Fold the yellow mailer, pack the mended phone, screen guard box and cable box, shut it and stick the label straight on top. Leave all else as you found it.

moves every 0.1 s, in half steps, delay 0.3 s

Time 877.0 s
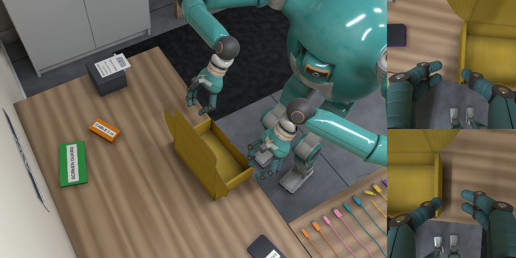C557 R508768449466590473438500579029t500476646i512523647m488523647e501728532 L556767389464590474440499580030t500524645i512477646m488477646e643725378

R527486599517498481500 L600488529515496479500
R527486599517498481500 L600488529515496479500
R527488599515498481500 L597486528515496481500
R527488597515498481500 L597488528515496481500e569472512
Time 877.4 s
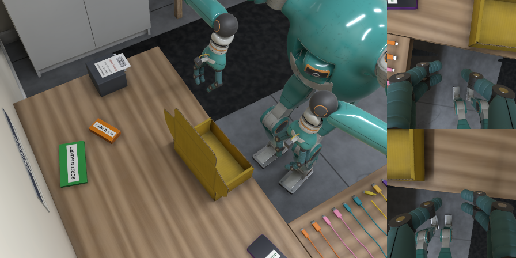C557 R515764471479596483436500577029t500476646i512523647m488523647e500723547 L578764396478596484437499578030t500524645i512477646m488477646e655721376

R527488595515498481500 L595488528513496482500e565468516
R523488582514498484500 L583488524511496482500
R518492562512498486500 L564492519510498486500
R510494537 L538496510507498491500
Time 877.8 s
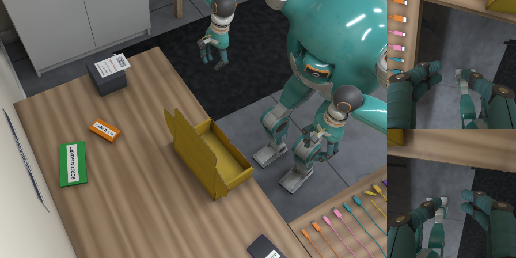C557 R522761493492599493435500576029t500476646i512523647m488523647e503718565 L599761403491599494435499576030t500524645i512477646m488477646e670715378

R504498516504500497500 L515500504
L502502500502500498500
R498502500
L500500500
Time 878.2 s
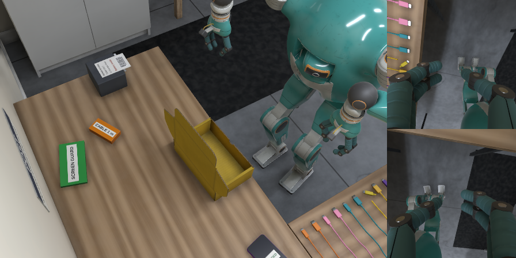C557 R525759505500600499434501575029t500476646i512523647m488523647e508713576 L611759407500600500434500575030t500524645i512477646m488477646e680711381

B503500500
B511501501
B522502501
B533502501
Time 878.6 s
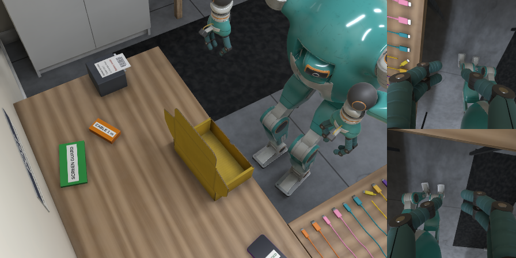C557 R525759505500600500434500575029t500476646i512523647m488523647e508713577 L611759407500600500434500575030t500524645i512477646m488477646e680711381

B544502502
B552503503
B558504503
B562504502
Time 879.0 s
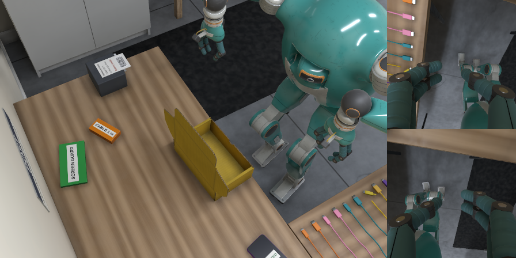C557 R518759497500600500433500575029t500476646i512523647m488523647e502713570 L604759399500600500434500575030t500524645i512477646m488477646e674711375

B564504502
B564504503
B561504503
B556504503
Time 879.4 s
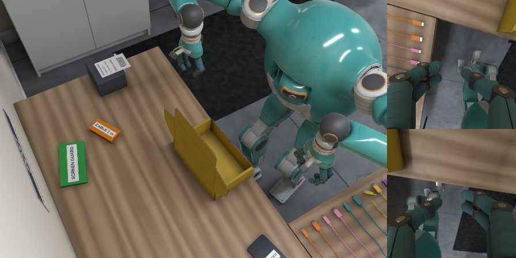C557 R499759477500600500433500574029t500476646i512523647m488523647e484713552 L586759380500600500433500575030t500524645i512477646m488477646e657711357

B550503502
B542503502
B532502501
B520501501
